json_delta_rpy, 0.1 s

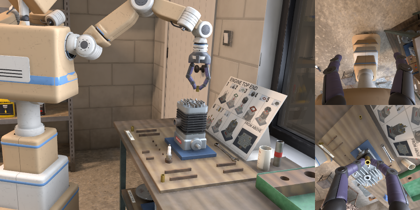R 84 -747 263, 1 -1 -100, -19 -98 1, 7, tips 0 -12 146, 0 12 146. L 282 -30 212, 0 0 -100, 0 -100 0, 126, tips 0 75 146, 0 -74 147. Base. Camera -1214 -787 529, 95 15 -27, 17 -98 4

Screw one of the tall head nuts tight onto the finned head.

{"right": {"position": {"x": -15.3, "y": 0.8, "z": -0.4}, "rotation": {"roll": 0.0, "pitch": 0.0, "yaw": 3.4}, "grip": 0.00}}
